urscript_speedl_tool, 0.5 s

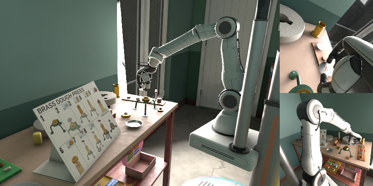R 28 433 1450, -1 100 3, -43 -3 90, 22, tips 24 36 155, 24 95 156, 9 62 96, -14 59 85, -31 57 77. Base. Camera 548, 1 30 95, 100 -2 0

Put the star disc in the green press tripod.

speedl(in_tool([0.034, -0.163, -0.071, -0.01, 0.00, -0.16]), a=5)
rq_move(242)
set_thumb([0.000, 0.000, 0.000])
set_index([0.000, 0.000, 0.000])
set_middle([0.000, 0.000, 0.000])
set_ring([0.000, 0.000, 0.000])
set_little([0.000, 0.000, 0.000])
set_base([0.000, 0.000, 0.000])
